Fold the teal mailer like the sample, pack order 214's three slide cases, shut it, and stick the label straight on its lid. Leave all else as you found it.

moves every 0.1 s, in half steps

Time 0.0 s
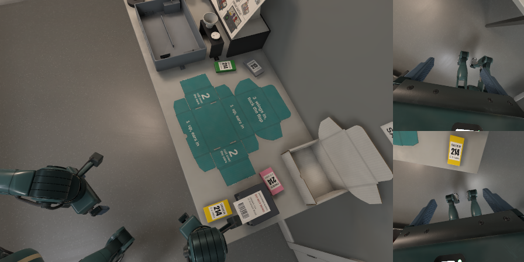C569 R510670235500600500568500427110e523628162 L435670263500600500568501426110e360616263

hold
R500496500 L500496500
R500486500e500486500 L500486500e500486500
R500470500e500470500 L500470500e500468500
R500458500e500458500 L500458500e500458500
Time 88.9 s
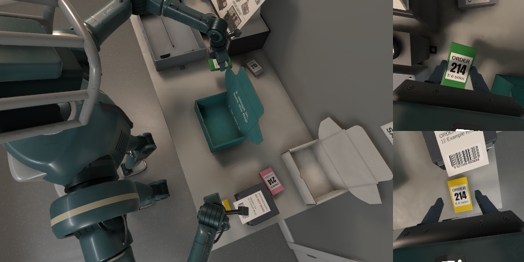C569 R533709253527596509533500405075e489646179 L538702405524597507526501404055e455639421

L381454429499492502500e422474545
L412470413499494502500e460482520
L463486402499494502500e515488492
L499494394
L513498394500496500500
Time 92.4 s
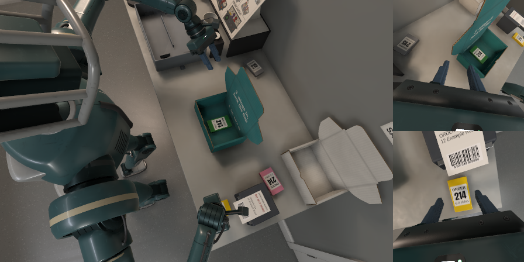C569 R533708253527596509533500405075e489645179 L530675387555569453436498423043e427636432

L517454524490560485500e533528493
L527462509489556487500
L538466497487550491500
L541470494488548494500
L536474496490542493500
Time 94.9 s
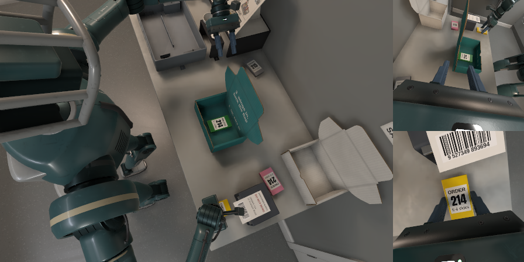C569 R533720252526596509534500406055e489650180 L540665388527557423406500467043e451641423

R497494501
R480462508
R468432515
R474446511
hold
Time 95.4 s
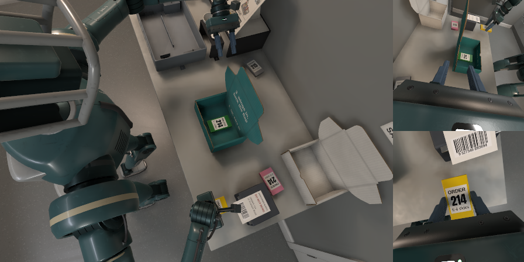C569 R528710254526596509534500406055e488646179 L540665388527557423406500467043e451641423

hold
hold
R493482535
R488466570e548568541
R487460586e565582566
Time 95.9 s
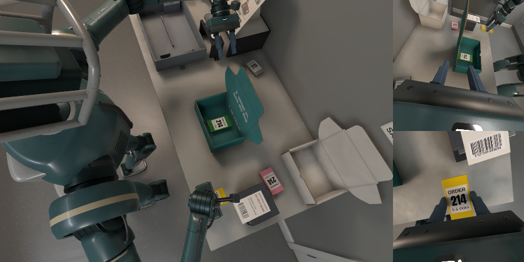C569 R527706263526596509534500406055e493653183 L540665388527557423406500467043e451641423

R492462584500502500500
R519470584 L500500500
R549480587
R565484588502500501500
R567484587
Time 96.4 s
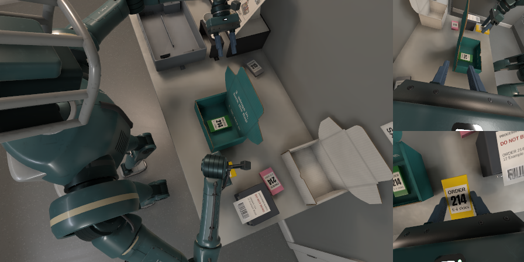C569 R535699284526596509533500406055e511669208 L540665388527557423406500467043e451641423

R566484586
R559486590e546494594
R531492600e544480593
R499498610e534486599
R482502617e520496608
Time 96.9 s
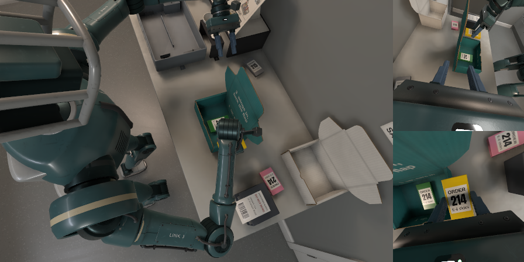C569 R545697310526596509533500406055e523668234 L540665388527557423406500467043e451641423

R479506618
R476514614
R475530604
R482558578
R488582548
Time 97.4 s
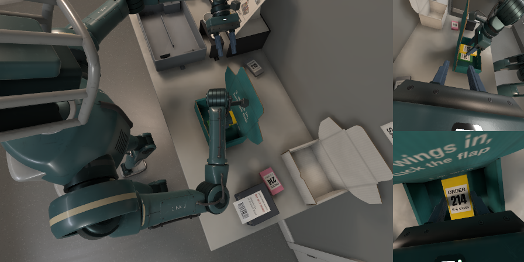C569 R538706340526596509533499406055e522670261 L540665388527557423406500467043e451641423

R494578520
R498560504500500500517
R501532498
R501512498
hold
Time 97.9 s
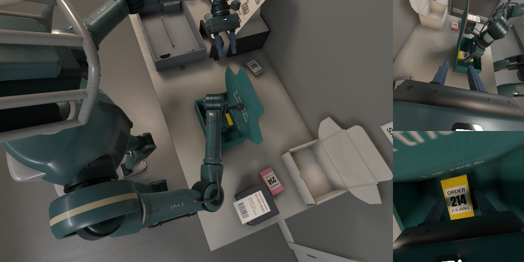C569 R538716341526596509533499406072e518675262 L540665388527557423406500467043e451641423

R499492497
R498450495e514476498
R500408487e523460494
R511406454e525464466
R524432415501498503500e520478427
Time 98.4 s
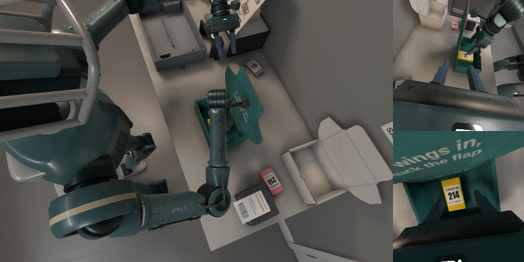C569 R539700334526596509534500406072e522669259 L540665388527557422406500467043e451641423

R535464394498484504500e514486399
R540486390497468505497e504488389
R543496387496462507500e496484387
R544496390494460508500
R544498408495452506500
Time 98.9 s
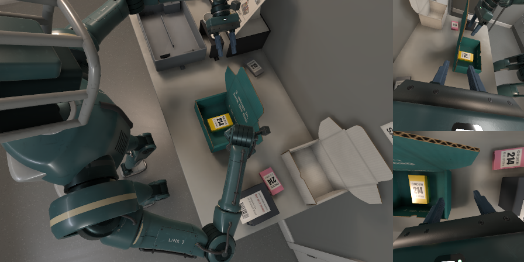C569 R549696307519597513557500418069e523665230 L540665388527557423406500467043e451641423

R542500427498446504500
R543500439497442501500
R542500445498438499500
R543500448498436499500
R546502452500434500500
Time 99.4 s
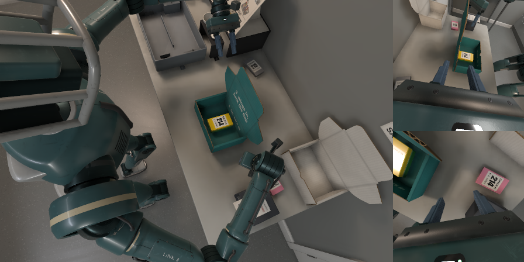C569 R561696291508598519591500459069e520660217 L540665388527557423406500467043e451641423

R561504473500430500500
R576508497498424499500
R582512511498422499500
R580516510498424499500
R566532499499438497500
